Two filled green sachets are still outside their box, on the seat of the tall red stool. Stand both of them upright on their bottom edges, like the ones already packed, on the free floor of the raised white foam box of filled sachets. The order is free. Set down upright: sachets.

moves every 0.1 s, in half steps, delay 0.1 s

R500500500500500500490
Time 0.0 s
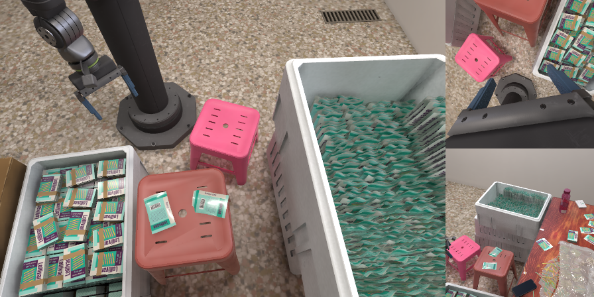C562 R424643363522596483426505433110

R505500496
R511502488498498499500
R521506475495494497500
R533510461492490493500
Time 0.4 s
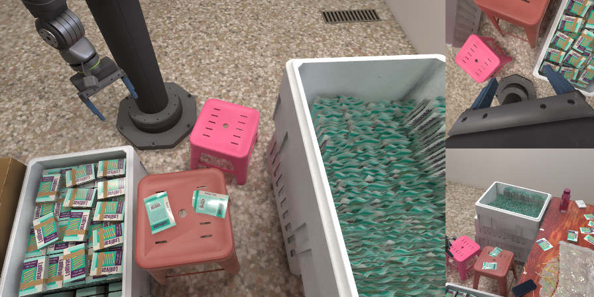C562 R427643360523596482427505432100

R546512446490488492500
R558516432487484490500
R565518424486482488500
R569520421486482488500
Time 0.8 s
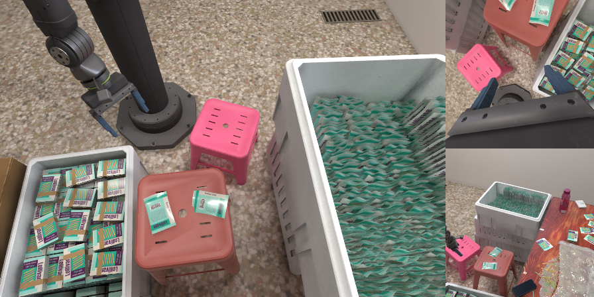C562 R441647344533591477437503422100

R568522423486484488500
R569524424487484486500
R571526425487482486500
R569528429487480486500
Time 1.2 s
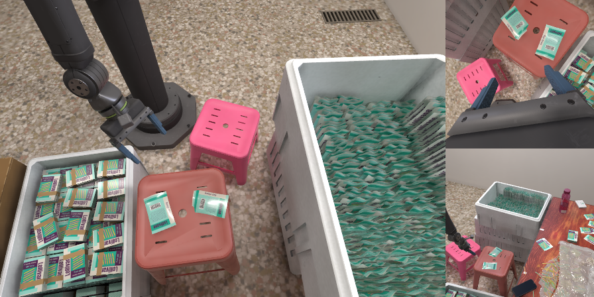C562 R454652330544586474447501415100

R573532431488480484500
R571536434489478483500
R568540444491476483500
R567546453491476483500
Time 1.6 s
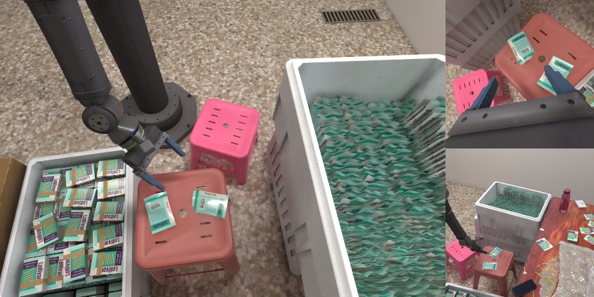C562 R470660315558578476462500407100

R560546462494478485500
R547542473496480486500
R532532483499484490500
R520520493498490495500
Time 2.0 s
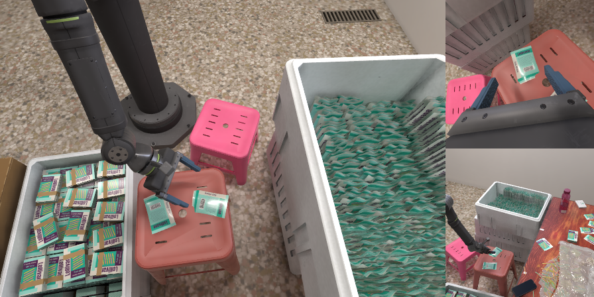C562 R481670309568572485478500403100

R510512499
R503506499499498497500
hold
R500500500500500500500
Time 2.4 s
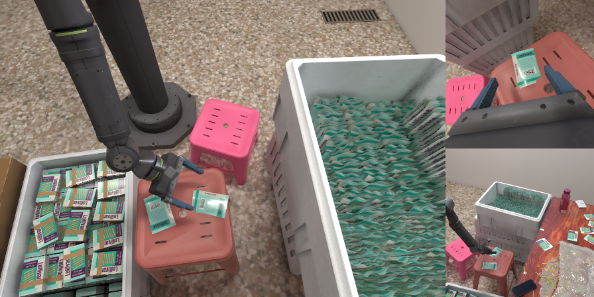C562 R482671309569571485479500402100

hold
hold
R501500498500500500490
R502506497
R503512495
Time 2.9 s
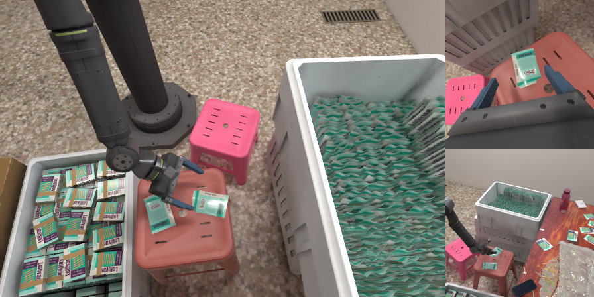C562 R482671309569571485479500402100

R506524490
R508534486500498500496
R508538486
R508536486
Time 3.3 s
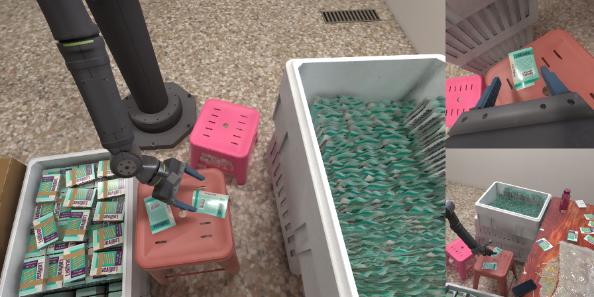C562 R484678306569571486480500402086

R505532491
R502526497
R501516498
R501508498
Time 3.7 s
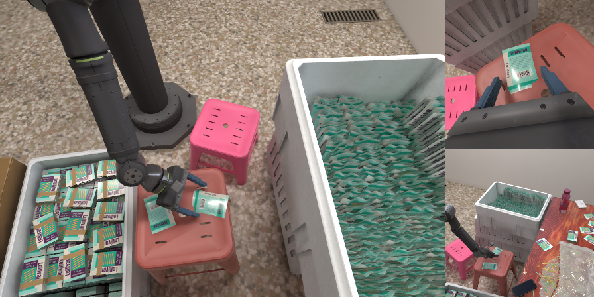C562 R484683305569571486480500402086

hold
R500502500
hold
hold
R498500499500500500464
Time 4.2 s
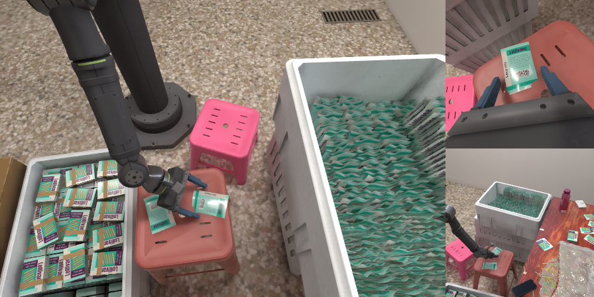C562 R485684305569571486480500402086

hold
R500500500
hold
hold
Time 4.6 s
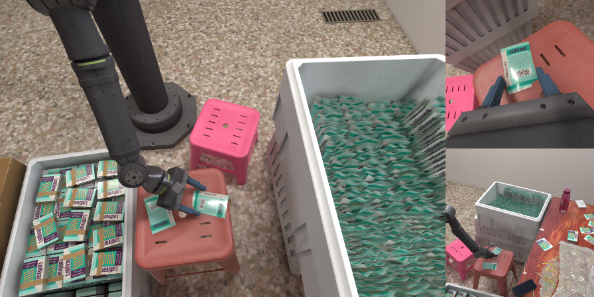C562 R484684304569571486480500402063

hold
R500500500
R500496500
R500490500501498503500
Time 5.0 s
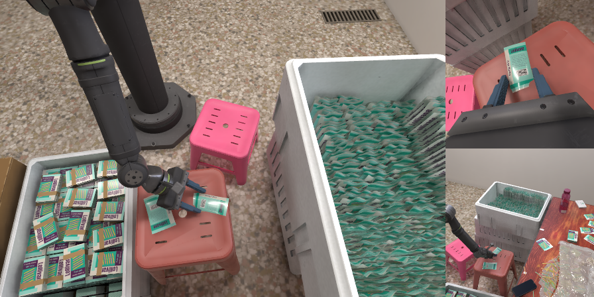C562 R484684304569571486480500402052

R500482496499494506500
R497478494500488509500
R496476491500480516500
R495476488501476523500
